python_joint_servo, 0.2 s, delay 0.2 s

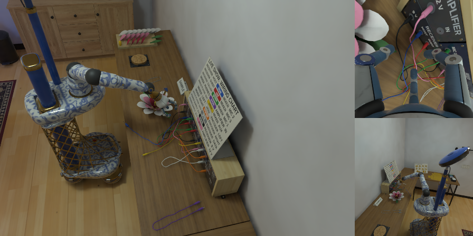R joints -93 -61 -120 93 -77 29 88, 523 -446 140, 53 -25 -81, 1 -96 29, 63, tips 0 -54 147, 28 16 144, -29 17 144. Torso joints 591. Base. Camera -141 -1496 1430, 38 56 -74, 86 -52 5
arm.servo_j([-1.618, -1.065, -2.097, 1.624, -1.338, 0.504, 1.531])
arm.gripper.move(0.063)
arm.move_thumb(0.000, -0.054, 0.147)
arm.move_index(0.028, 0.016, 0.144)
arm.move_middle(-0.029, 0.017, 0.144)
torso.move(0.591)
base.move(0.000, 0.000, 0.000)

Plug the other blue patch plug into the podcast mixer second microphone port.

arm.servo_j([-1.581, -1.044, -2.055, 1.643, -1.282, 0.550, 1.482])
arm.gripper.move(0.079)
arm.move_thumb(0.000, -0.048, 0.147)
arm.move_index(0.042, 0.024, 0.146)
arm.move_middle(-0.042, 0.024, 0.146)
